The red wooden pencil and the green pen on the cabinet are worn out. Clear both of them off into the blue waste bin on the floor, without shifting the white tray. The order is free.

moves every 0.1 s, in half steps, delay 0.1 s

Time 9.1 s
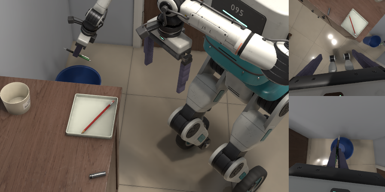C550 R435847605462592512524497597008e503726619 L524726460500600500436500577128e588674424

R487564579500520509500
R489556569499518507500
R491544552500512504500
R493526531501506502500
hold
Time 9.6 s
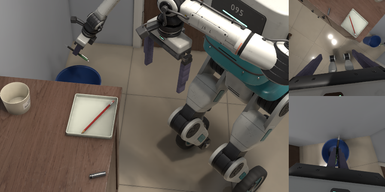C550 R432863623459590517539500592008e505741611 L523726460500600500436500577128e588674424

hold
hold
hold
R500502500 L500502500
R500508500e500510500 L500508500e500508500
R500522500e501522502 L500522500e500522500
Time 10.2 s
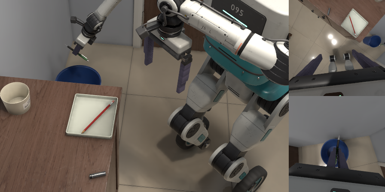C550 R432863624459590518539500592008e505743610 L524726460500600500436500577128e588674424

R500536500e501536502 L500536500e500536500
R500546500e500546496 L500546500e500544500
R500552500e502554490 L500550500e501546497
R498548501e503552492 L499548498e501544497
R498542501e501544497 L499542498e500542500
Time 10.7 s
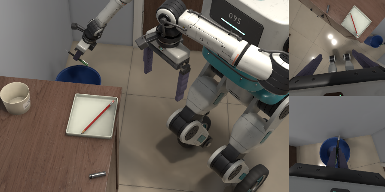C550 R432874624459590518539500592008e505754608 L524736460500600500436500577128e588683424

R500540500e498538501 L500540500e500540500
R500542500e500540500 L501542502e500542500
R500542500e500542500 L500542500e500542500
R500540500e500540500 L500540500e500540500
R500538500e500538500 L500538500e500540500
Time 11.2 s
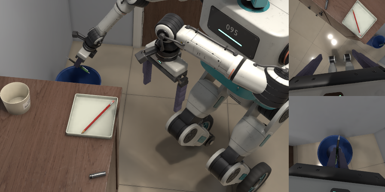C550 R432886624459590518540500592008e505766608 L523748460500600500436500577128e588695424

R500538500e501538502 L500536500e500538500
R500534500e499532507 L500532500e501536502
R500522500e498518513 L500522500e500528504
hold
hold
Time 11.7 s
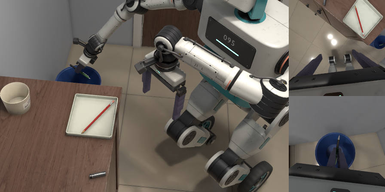C550 R432895624459590518539500592008e505775609 L523758460500600500436500577128e588705424

hold
L500504500
R500502500
R500500500500500500521
hold
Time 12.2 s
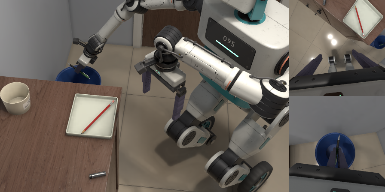C550 R432895624459590518539500592008e505775610 L523758460500600500436500577128e588705424

hold
hold
hold
hold
R500496496
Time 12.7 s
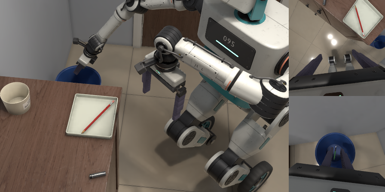C550 R432895624459590518539500592029e505775610 L523758460500600500436500577128e588705424

R505478479499496498500
R509458461501492497500
R512438449502486495500
R514426436501482493500
R516420431501480493500
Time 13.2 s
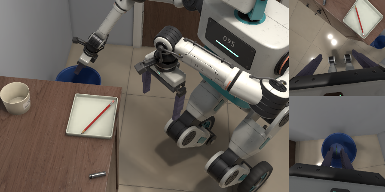C550 R434884615460590515532498595029e504764616 L523758460500600500436500577128e588705424

R519418427501480493500
R518418425502480490500
R518418425502480490500
R519418427500478491500
R519418427501478493500
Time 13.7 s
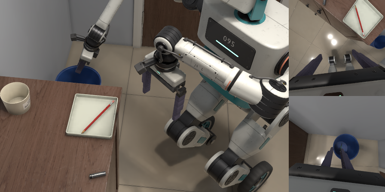C550 R439861595464593510513495599029e504747623 L523758460500600500436500577128e588705424

R519418427503480492500
R516418426502480490500
R516418426500480491500
R516418426501478493500
R517418428503478492500
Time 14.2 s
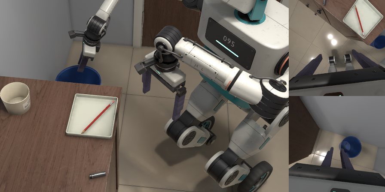C550 R444837575469595505492493599029e505740625 L523758460500600500436500577128e588705424

R517418428503480492500
R519418427503480492500
R519420427503480492500
R516420426501480493500
R518420425501480493500
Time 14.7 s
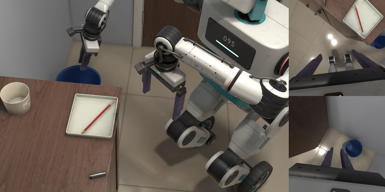C550 R450814555476597502472491596029e501742621 L523758460500600500436500577128e588705424

R519420425503480492500
R517422424503480492500
R518426423503480492500e455512422
R519428420503480492500e457498417
R520430417503480492500e460476419
